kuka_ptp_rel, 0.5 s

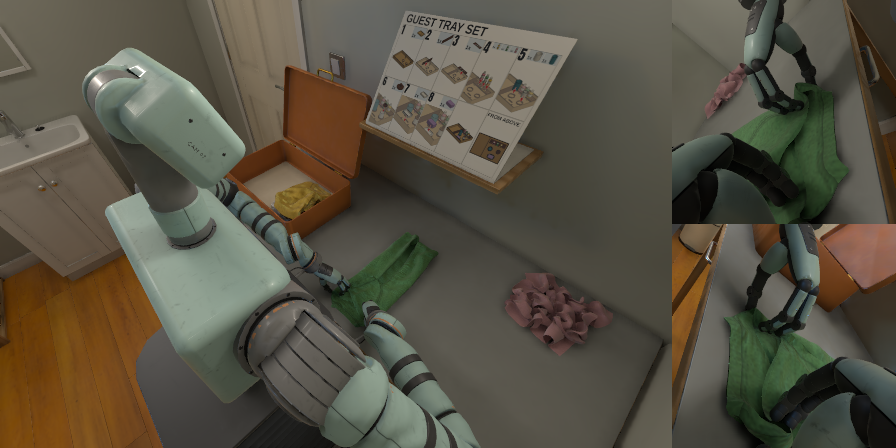R joints 19 52 -66 123 28 -46 38, 276 -99 13, 6 8 -100, 57 81 10, 22, tips 13 24 103, 18 57 104, 3 60 105. L joints 30 44 -78 120 22 -53 55, 273 41 13, 6 -8 -100, -56 82 -10, 23, tips 13 -23 104, 18 -56 104, 4 -60 104. Torso joints 330. Base. Camera -21 -378 836, 42 55 -72, 75 -66 -7

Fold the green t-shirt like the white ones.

R: PTP_REL {A1 0.40, A2 -0.93, A3 -0.08, A4 -0.56, A5 0.20, A6 -0.54, A7 0.09}
R: GRIP(0.0)
R: SET_thumb({thumb_x 2.4, thumb_y 21.8, thumb_z -11.7})
R: SET_index({index_x -0.7, index_y -18.0, index_z -7.7})
R: SET_middle({middle_x 0.8, middle_y -12.7, middle_z -3.5})
L: PTP_REL {A1 0.31, A2 -0.75, A3 0.04, A4 -0.63, A5 0.30, A6 -0.18, A7 -0.04}
L: GRIP(0.0)
L: SET_thumb({thumb_x 2.8, thumb_y -21.8, thumb_z -12.2})
L: SET_index({index_x -0.7, index_y 17.5, index_z -7.7})
L: SET_middle({middle_x -0.1, middle_y 12.6, middle_z -3.6})
